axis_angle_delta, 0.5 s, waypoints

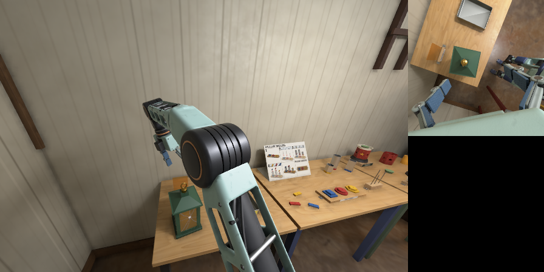R 522 245 419, 5 -24 -97, -66 -74 15, 138. Base. Camera 13 135 784, 93 0 -37, 0 -100 0

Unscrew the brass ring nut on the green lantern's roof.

position: 5.8 1.0 -2.3; rotation: 0.49 -0.01 -0.87 30.4
base: 0.0 0.0 0.0
